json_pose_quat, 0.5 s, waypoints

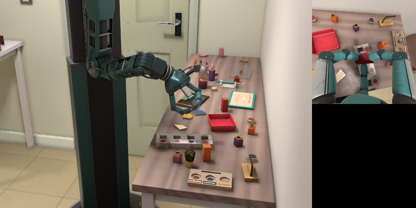R 353 239 131, 48 41 -77, 46 -87 -17, 27, tips 0 -23 136, 18 11 137, -18 11 137. Base. Camera 1456 -340 710, -85 33 -41, 36 93 0
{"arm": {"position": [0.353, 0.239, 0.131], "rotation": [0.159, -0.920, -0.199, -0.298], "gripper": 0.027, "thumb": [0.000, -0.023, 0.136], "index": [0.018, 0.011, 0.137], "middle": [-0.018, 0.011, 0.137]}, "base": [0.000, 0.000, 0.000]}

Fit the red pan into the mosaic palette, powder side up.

{"arm": {"position": [0.222, 0.326, 0.133], "rotation": [0.193, -0.821, -0.469, -0.260], "gripper": 0.012, "thumb": [0.000, -0.020, 0.135], "index": [0.014, 0.008, 0.134], "middle": [-0.014, 0.008, 0.134]}}
